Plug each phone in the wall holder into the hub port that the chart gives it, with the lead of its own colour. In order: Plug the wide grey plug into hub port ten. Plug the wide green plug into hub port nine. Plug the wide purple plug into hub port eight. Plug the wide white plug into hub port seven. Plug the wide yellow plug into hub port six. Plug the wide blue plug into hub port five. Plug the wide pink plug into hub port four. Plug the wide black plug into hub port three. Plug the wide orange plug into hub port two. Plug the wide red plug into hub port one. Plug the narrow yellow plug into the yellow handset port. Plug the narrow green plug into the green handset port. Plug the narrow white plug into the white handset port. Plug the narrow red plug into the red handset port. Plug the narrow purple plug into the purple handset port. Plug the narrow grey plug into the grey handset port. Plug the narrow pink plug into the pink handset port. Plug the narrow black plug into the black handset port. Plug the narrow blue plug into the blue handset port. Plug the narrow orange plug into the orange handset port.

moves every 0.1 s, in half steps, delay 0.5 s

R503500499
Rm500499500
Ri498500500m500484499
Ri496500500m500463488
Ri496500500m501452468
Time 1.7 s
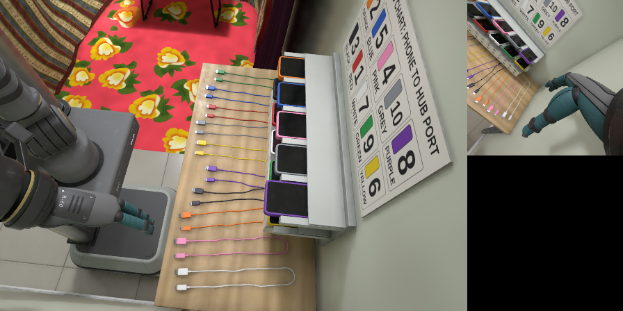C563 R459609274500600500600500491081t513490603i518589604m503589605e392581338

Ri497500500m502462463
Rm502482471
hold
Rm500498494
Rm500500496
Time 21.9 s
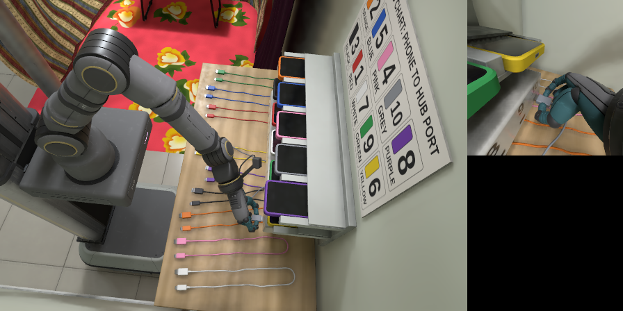C563 R522691299560579489486497401005t514527590i517552592m505538553e448595339

R514500496
R516500497
R518500498
R517500500
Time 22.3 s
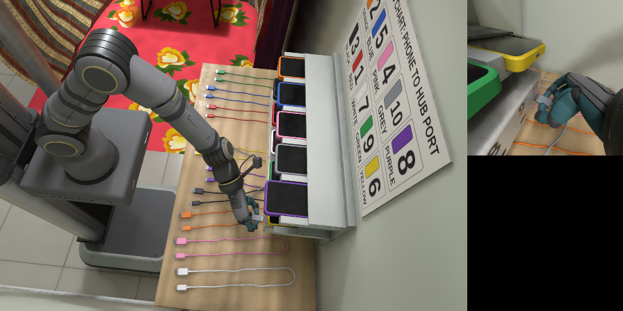C563 R522691299560579489487497401006t514527590i515552592m505538553e448595339

hold
R511500499
hold
hold
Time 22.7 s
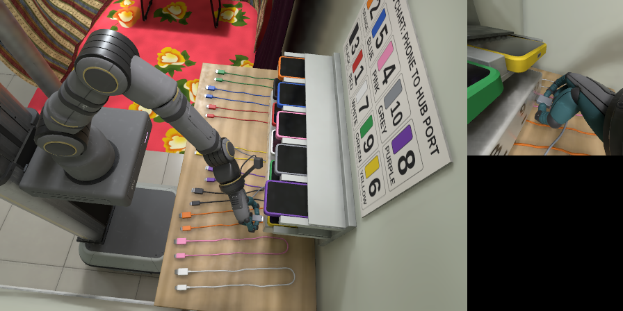C563 R523692298560579489486497401006t513527590i515552592m505538553e448596339

R506500500t503510496i502490496
R503500499t501500500i500499500
Rt500499500i500501500
R502498501t500498500i500502500
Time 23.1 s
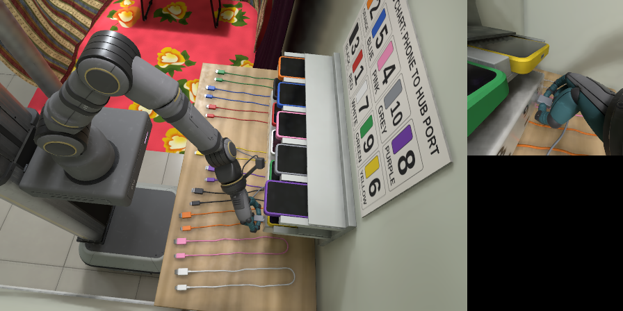C563 R524692298560579489486497401006t513527590i515552592m505538553e449596339

R502494501t500497500i500502499
R497488501t500496501i500503500
R492482499t500496500i499505499m500499504
R484476503i499504500m500500505
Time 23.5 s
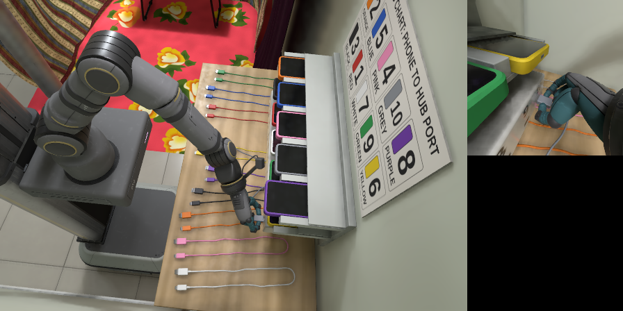C563 R523691298560579489486497401006t513527590i515552592m505538553e449596339

R469470515500496500500t501499500m500500505
R460464535498488499500m500500505
R472470562496468499500m500500504
R492482586492448497500m500499504
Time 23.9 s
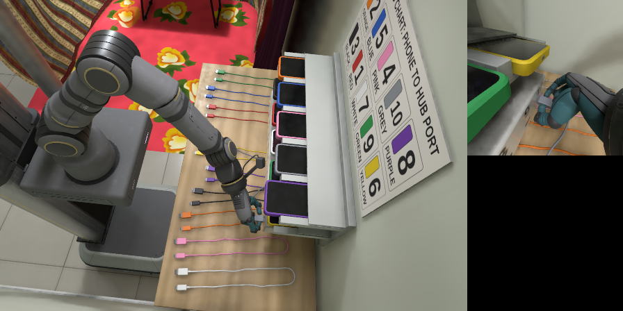C563 R524691298560579489487497401010t513523590i515554591m505538553e448596339

R511496603491432497500
R517502611491424495500
R513504615492422493500
R508502613494422494500
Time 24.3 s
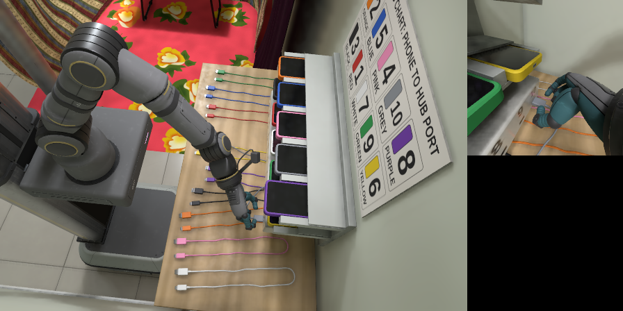C563 R520686301561579491489497401014t513521591i514558591m505537558e443592339

R500502612496422492500
R494500610496422492500
R488500610498420493500
R485498611498420495500
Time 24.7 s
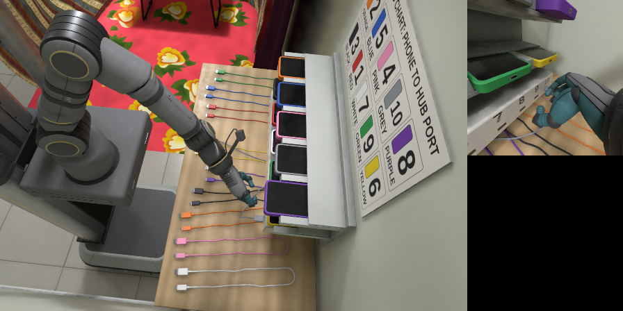C563 R520684317563578507522492403014t514521591i514558591m505536562e437588341

R481498612499420496500
R479496611499422497500
R476496612499422497500
R474496612498420499500
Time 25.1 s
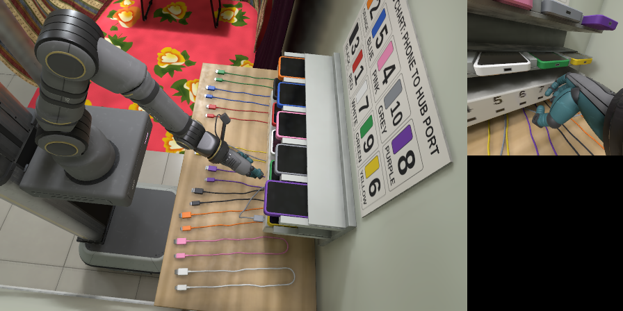C563 R521684336557576531561486422014t514521591i514558591m505536562e436588340

R474496614497420501500
R473496615497420501500
R472496617495422502500
R470496619495422502500
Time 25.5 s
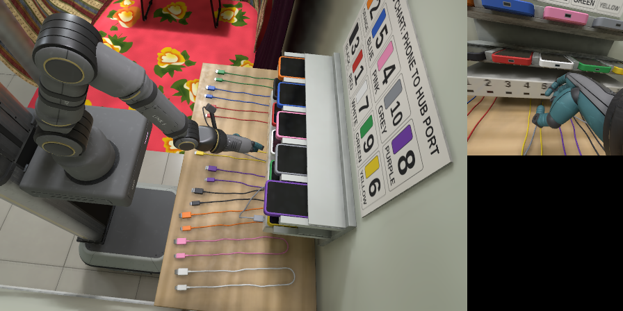C563 R518684356540575552588483456014t514521591i514558591m505536562e436588337

R470498619492422504500e539526516
R471500621492422504500e543532528
R472502624489422502500
R470506623487422502500
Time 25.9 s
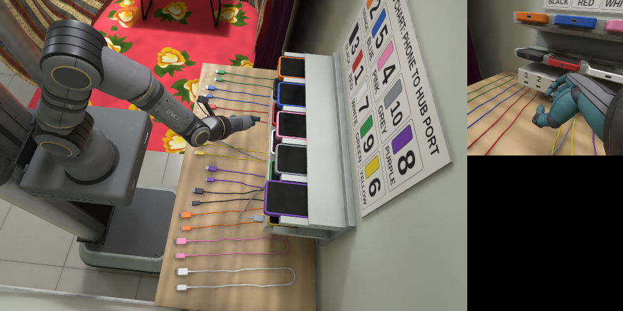C563 R513684376513577563599483500014t514521591i514558591m505536562e439589335

R470510623485422499500
R473516622485422499500
R477526623484424497500
R480538620484428497500
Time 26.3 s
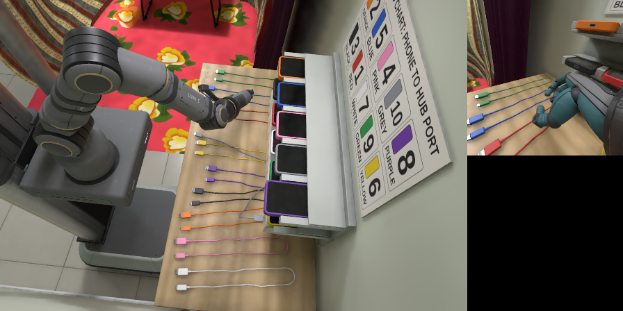C563 R507683396484579559589486543014t514521591i514558591m505536562e445593337

R484556609487440495500
R489572593491456495500
R492574565495474496500
R495568540
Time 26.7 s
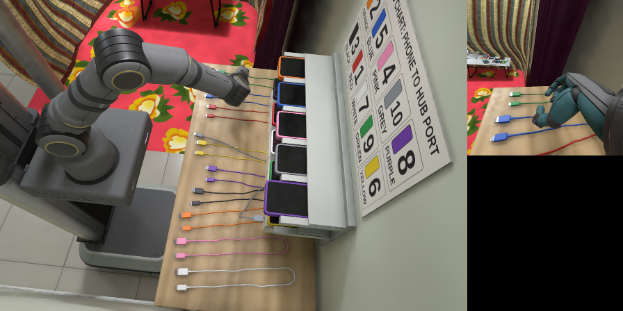C563 R502685416461583540561491579014t514521591i514558591m505536562e453601347

R498544518
hold
hold
hold
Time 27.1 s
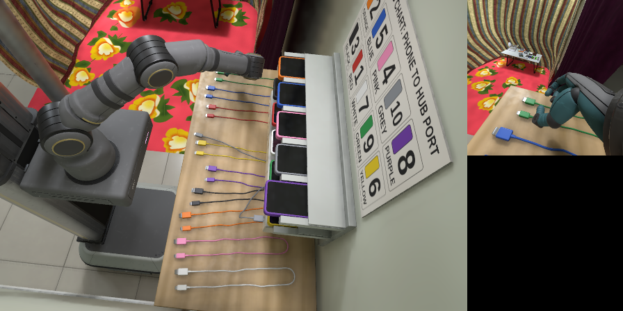C563 R500693434451586516528498596014t514521591i514558591m505536562e460618362

hold
hold
hold
R501496496
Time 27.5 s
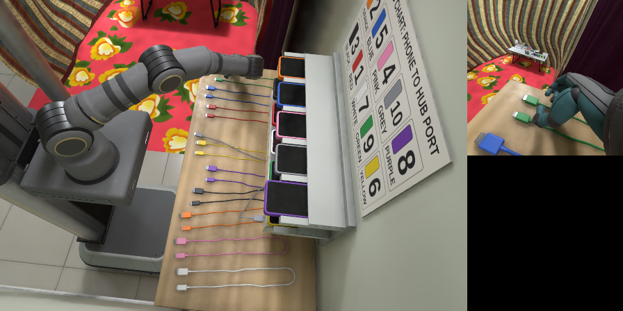C563 R499703440451586513523499597014t514521591i514558591m505536562e462628367

hold
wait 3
R487504508i500499500
R475510517500498500500t501504499i501496499
R472520520t500502500i500498500
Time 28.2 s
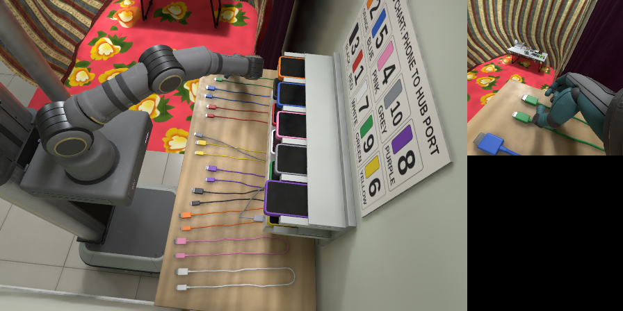C563 R499702440451586513523498597014t514521591i514558591m505536562e462628367

R478526514t500503499i500498499
R487528508500498500500t501506498i501494498m500500498
R494524504t500499500i500499500m500500501
R497514501t501503499i501496499m500500499
Rt500497501i500502502m500500501
